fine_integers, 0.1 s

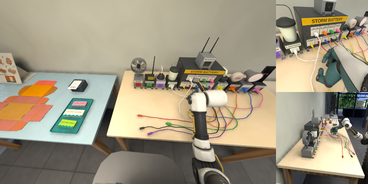R 516 -305 105, 34 33 -88, 70 -71 0, 9, tips 18 30 106, 18 64 107, 6 44 74, -10 40 66, -21 39 60. Base. Camera 94 3 582, 67 6 -74, 8 -100 -1
51605,-30495,10489,-26710,-10926,-6699,891,1770,2976,10604,1801,6357,10713,638,4378,7398,-988,4018,6582,-2121,3906,5955,0,0,0

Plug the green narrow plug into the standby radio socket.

49570,-29379,9317,-25288,-13158,-6347,891,1776,3025,10620,1820,6293,10733,637,4382,7411,-991,4020,6590,-2116,3934,5950,-2,2,-1
